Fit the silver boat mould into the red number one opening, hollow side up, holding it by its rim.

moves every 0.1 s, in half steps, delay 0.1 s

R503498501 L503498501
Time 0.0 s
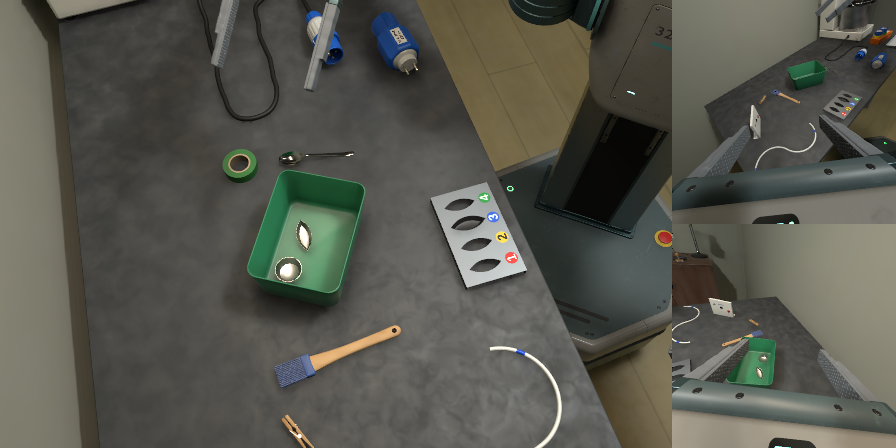C562 R462680400470551419405495532128e510670532 L576688285423556530539505592128e692701290

R503504497
R507514489503498501500
R509532479508494499500
R512548470518488497460
R514560463528482496460
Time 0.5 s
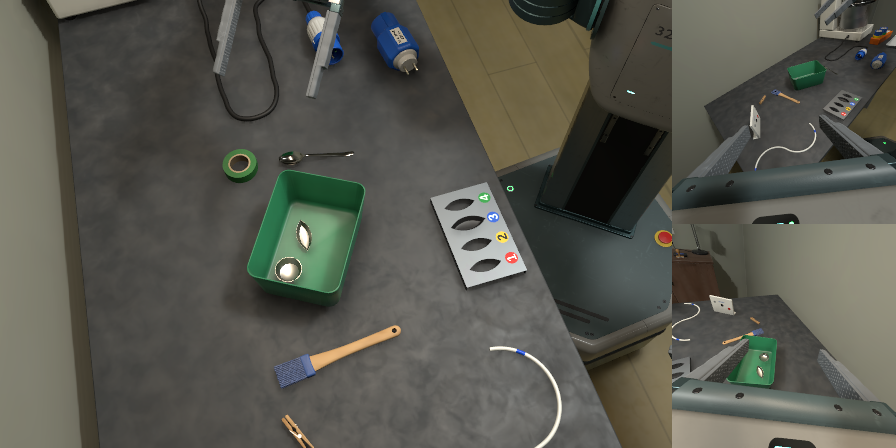C562 R463684398472553420405495530115e508669531 L576688285423556530539505592128e691700290

R513564459535478498460
R514566458539476496460
R513566461542474497460
R514568463544474497476
R514568463544474497500
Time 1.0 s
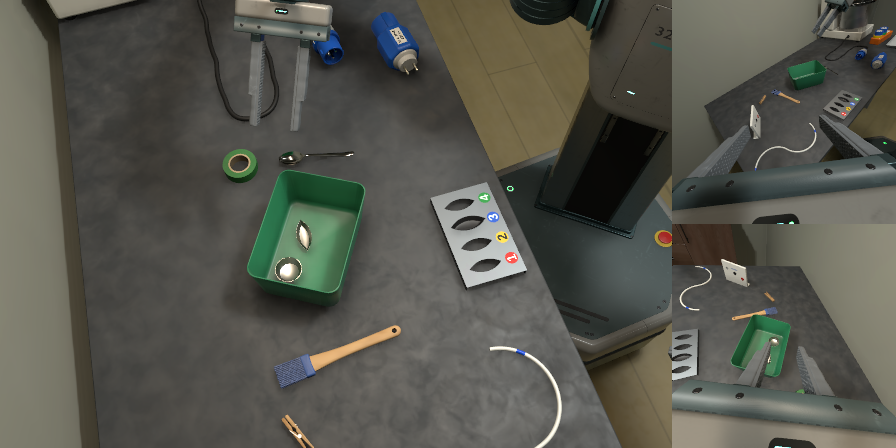C562 R465698390485573433401492512036e494665519 L576688285423556530539505592128e692700290

R514568463543474495500
R515570465541474495500
R513570467541474495500
R514570469542474497500
R512572470540476498500
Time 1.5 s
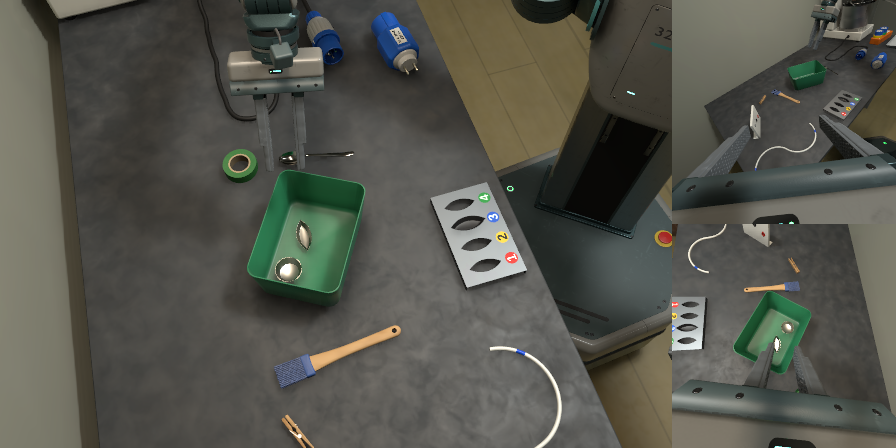C562 R467712382499590456401495491035e476669497 L576688285423556530539505592128e692700290

R511574472537478497500
R509568478529484498500
R507556485519490499500
R505536492509494501500
R506518498
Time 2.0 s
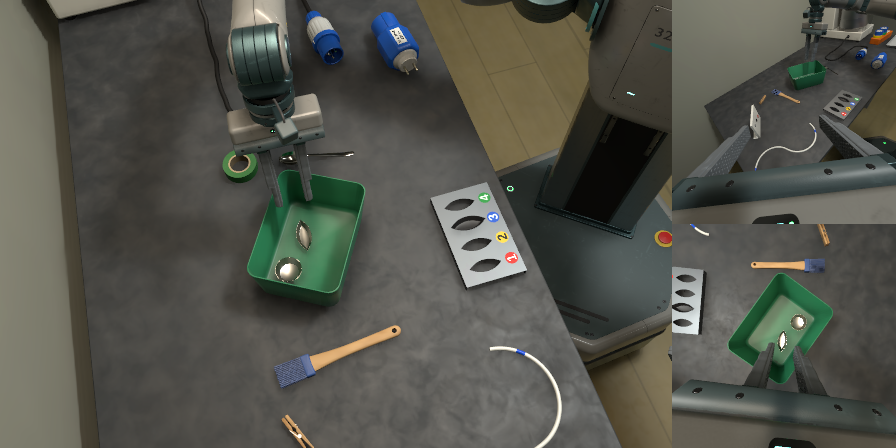C562 R469727377505597477402500478035e466680476 L576688285423556530539505592128e692700290

R504506500
hold
hold
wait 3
R503494503
hold
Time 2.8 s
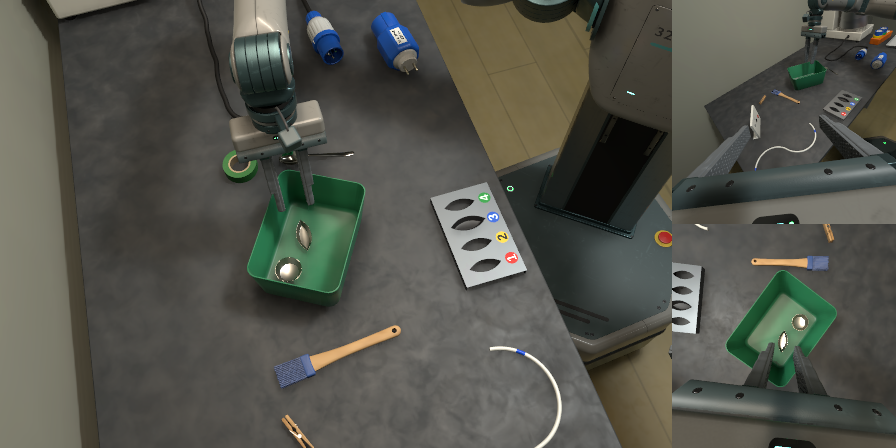C562 R469728377505597478403500477035e466681475 L576688285423556530539505592128e692700290

hold
hold
R504498500
R504508499
R503522497
R504544494
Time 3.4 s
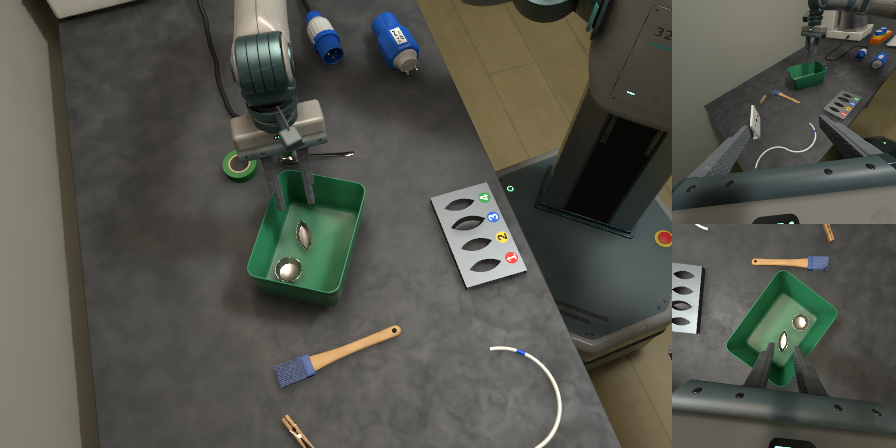C562 R469729377505597478403500477035e466681475 L576688285423556530539505592128e692700290

R505566490
R507584489
R508592486502500499500
R507582489
R505566490
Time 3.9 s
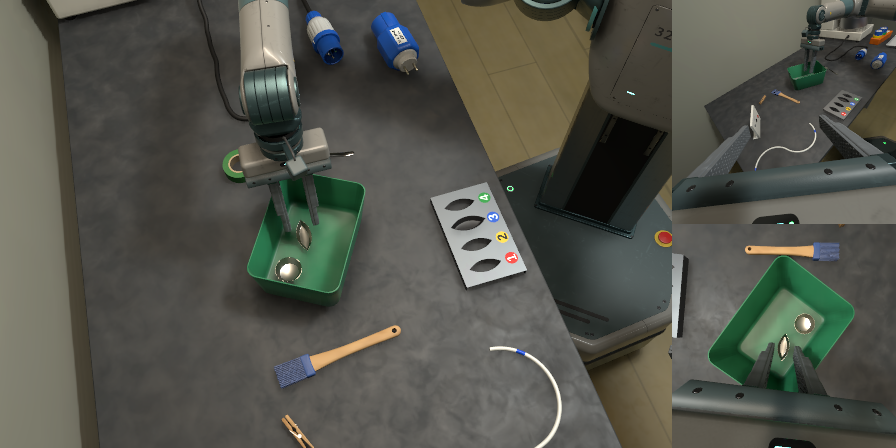C562 R470744374505598479403500477035e466683474 L576688285423556530539505592128e692700290

R504546492
R505530496
R504516499
hold
hold
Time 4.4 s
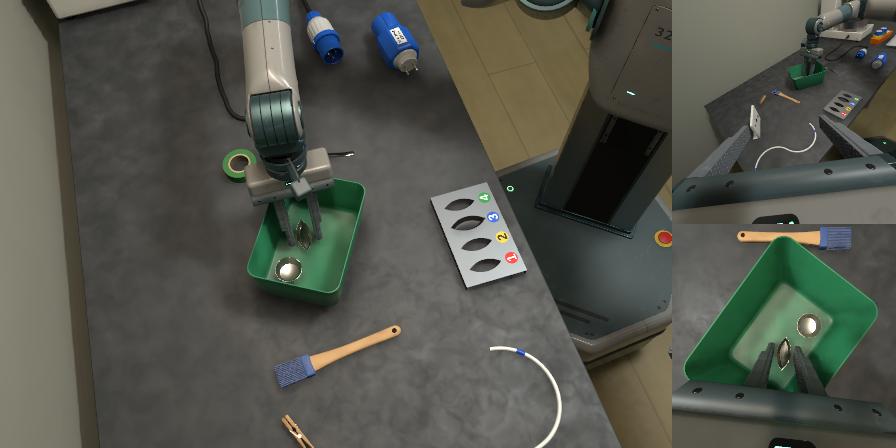C562 R470753373506598479403501477035e465685473 L576688285423556530539505592128e692700290

hold
R503498501498500501486
hold
hold
hold
hold
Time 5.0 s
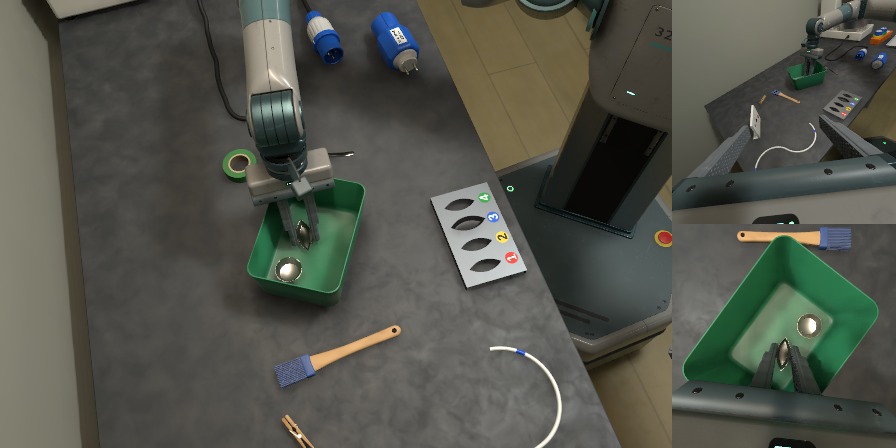C562 R470753373505597478403500477025e466685473 L576688285423556530539505592128e692700290

hold
R506486500
R512470498
R524444495501504502500
R534422494501510502500
R546408491500522500500e492498473
R555404488500534500500e490500461
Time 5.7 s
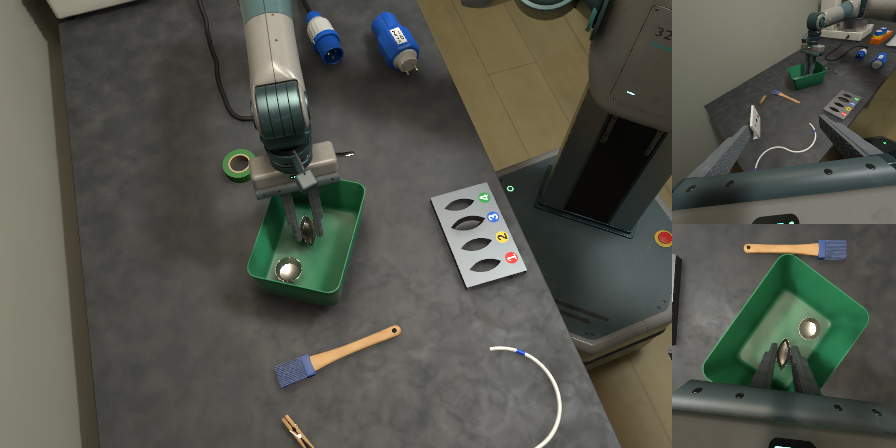C562 R473746372504597478402500479025e465685472 L576688285423556530539505592128e692700290

R563414487502544499500e487502447
R565426486502548499500e487510437
R567440486500550500500
R571450484500550500500
R575462485500550500500
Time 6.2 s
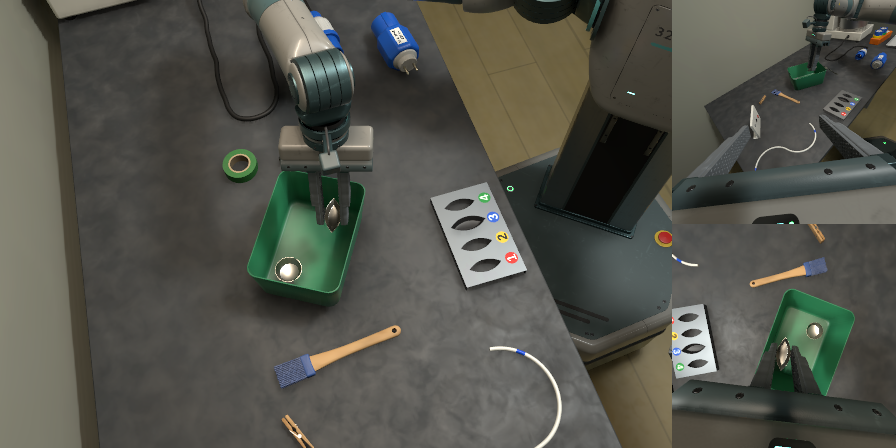C562 R485729369498597478400500508025e463685463 L576687285423556530539505592128e692700290

R579468483500550500500
R581478483500552500500
R583486482500552500500e497500388
R584494484500552500500e501484389
R585498483500550500500e503470392
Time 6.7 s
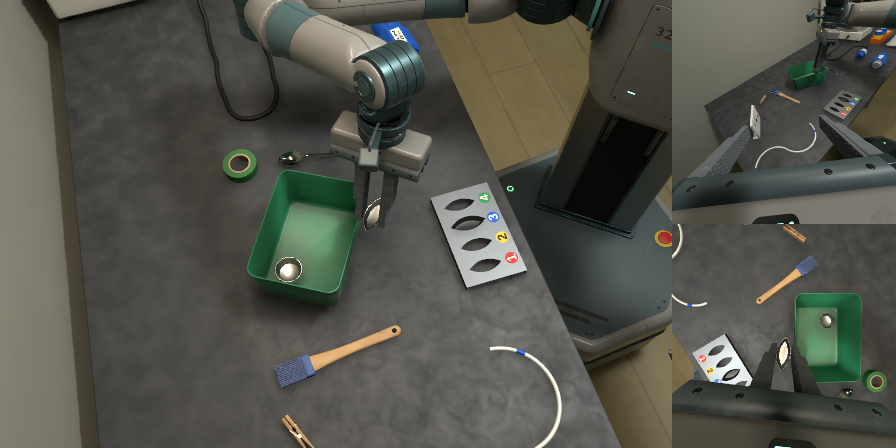C562 R501723366490597480410500543025e461688443 L576688285423556530539505592128e692700290

R584506486500550500500e508458395
R584514486500550500500e513452393
R582522486500550500500e519450395 Le498502501
R580528485499550498500e526450397
R576536487499552498500e531450399
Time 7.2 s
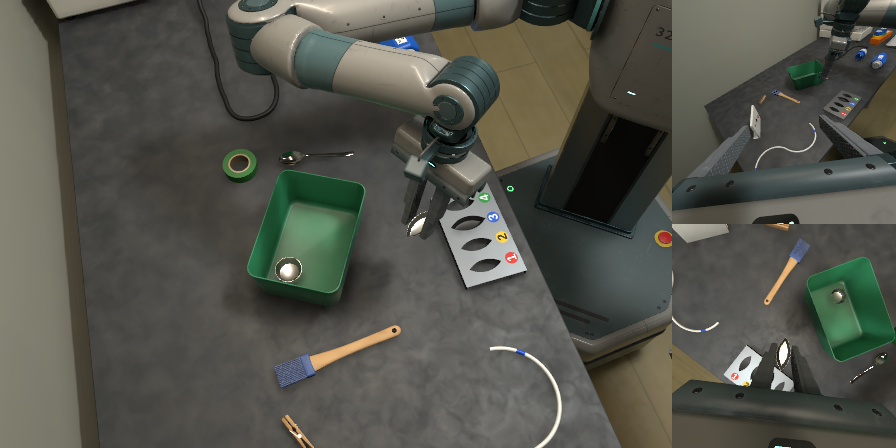C562 R520726362482597485433499575025e464678417 L576688285423556530539505592128e692700290

R574542487499552498500e534450402
R575554489500550500500e540466395
R577564489500548500500e545492392
R573572490500540500500
R567576490499528498500
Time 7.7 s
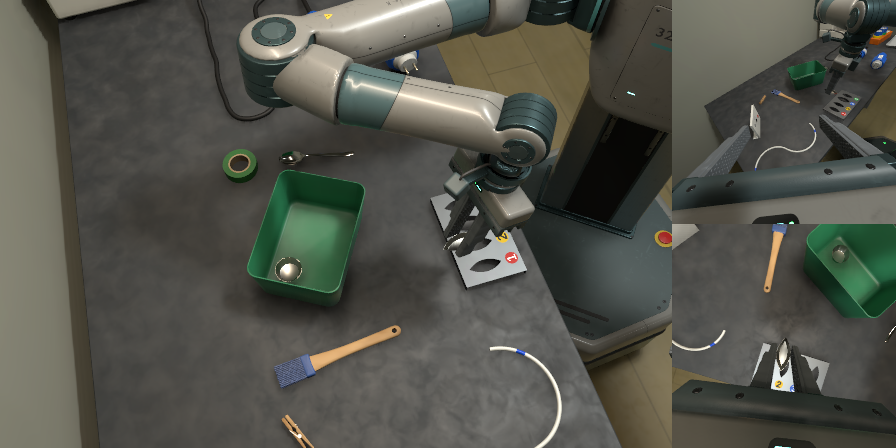C562 R535737359478597492464499593025e473672394 L576688285423556530539505592128e692700290

R551564494499516498500
R535546496
R520526497
hold
hold
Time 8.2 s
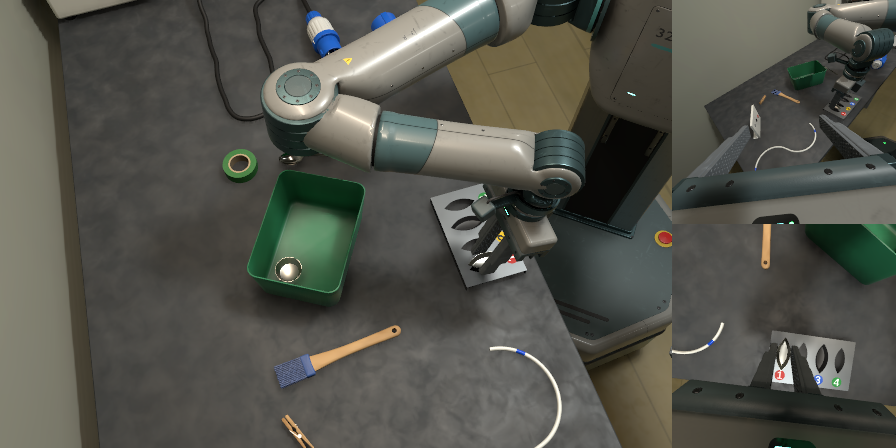C562 R543747357478597495473499596025e478679386 L576688285423556530539505592128e692700290

hold
R501498502
hold
hold
hold
R499498503
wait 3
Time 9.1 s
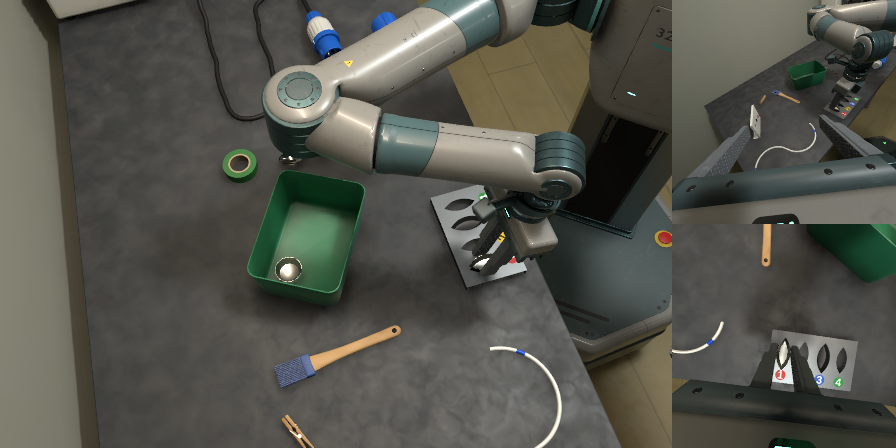C562 R544748357478597494473500596025e478679386 L576688285423556530539505592128e692701290

R501506502
R501514504
R501518504
R501518504
R501514502
hold
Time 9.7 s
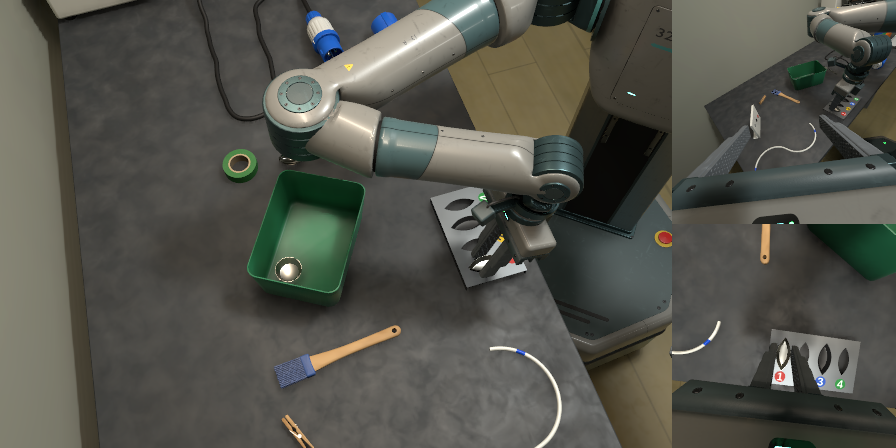C562 R544751357478597494473499596025e478681386 L576688285423556530539505592128e692701290

R501504502
hold
hold
R501498502
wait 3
R501498502500500500510
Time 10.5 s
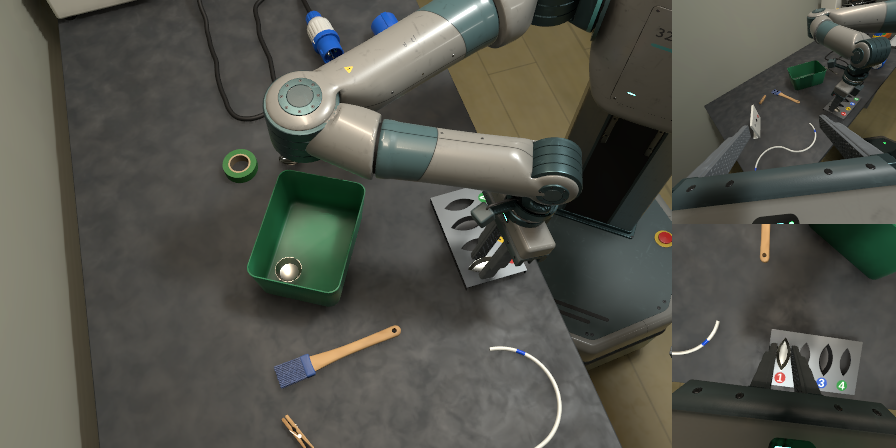C562 R544752357478597494473500596025e478682386 L576688285423556530539505592128e692701290

R501498502500500500509
hold
R501492502
R501484502
R503466503
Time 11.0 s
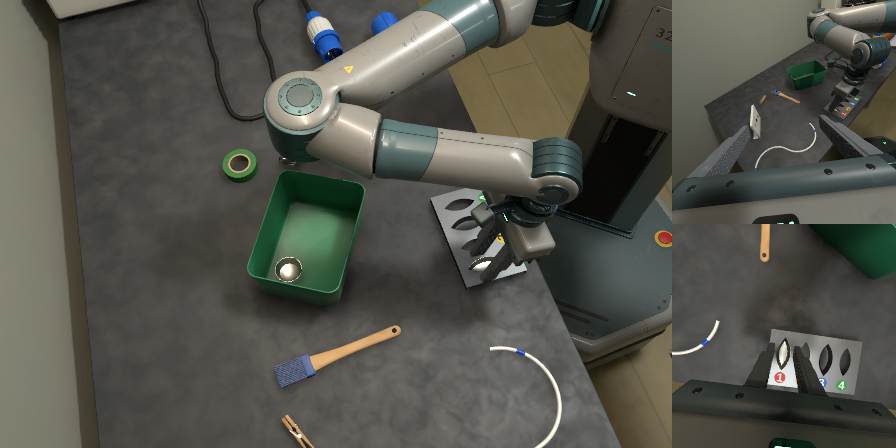C562 R544751357478597494473499596034e478682386 L576688285423556530539505592128e692701290

R508446504
R517426506e514426486
R527410509e523402481
R531408510e525398482
R532416512500500500500
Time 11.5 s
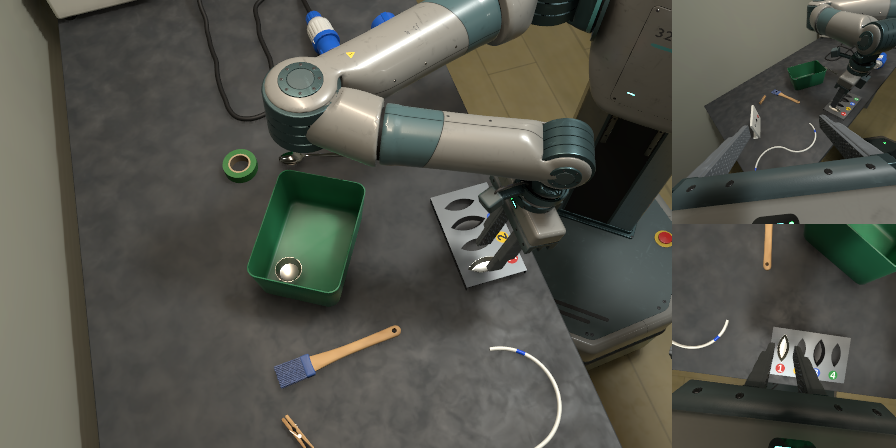C562 R546738358478597494473500596034e480667383 L576688285423556530539505592128e692701290

R527436509
R520454508e515448494
R510472505500500500500
hold
R503494503
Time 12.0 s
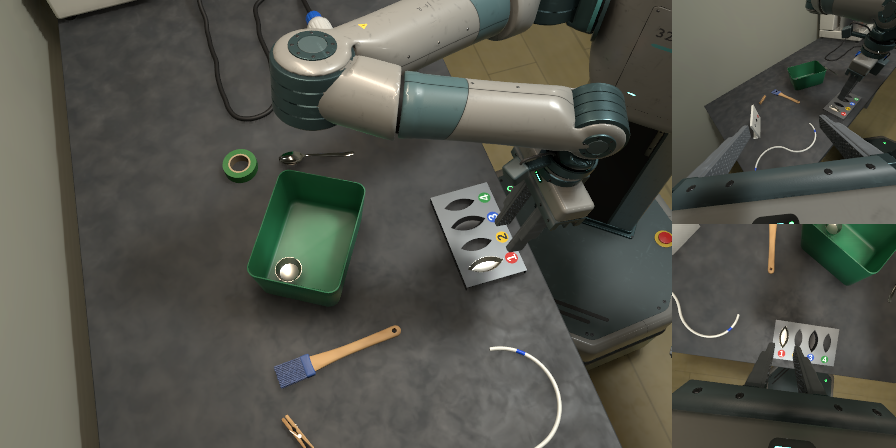C562 R551727359478597494473500596034e483656382 L576688285423556530539505592128e692701290

hold
hold
hold
hold
hold
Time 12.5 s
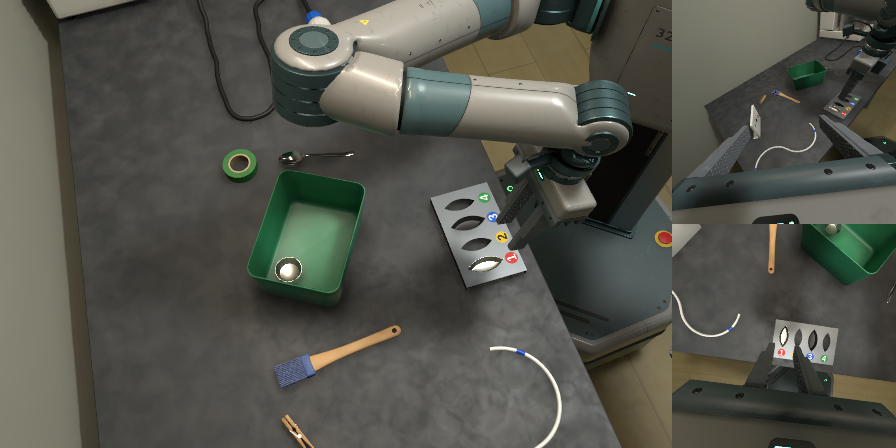C562 R551727360478597494473500596034e484656382 L576688285423556530539505592128e692701290

hold
hold
hold
hold
hold
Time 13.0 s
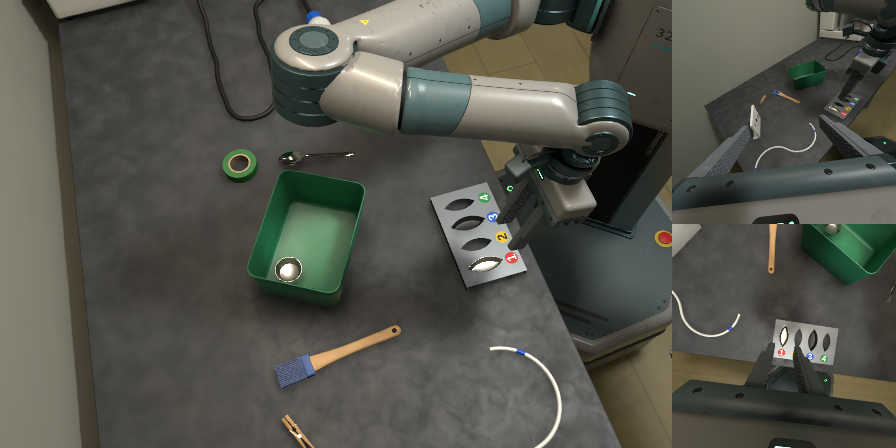C562 R551727360478597494473500596034e484656382 L576688285423556530539505592128e692701290

done
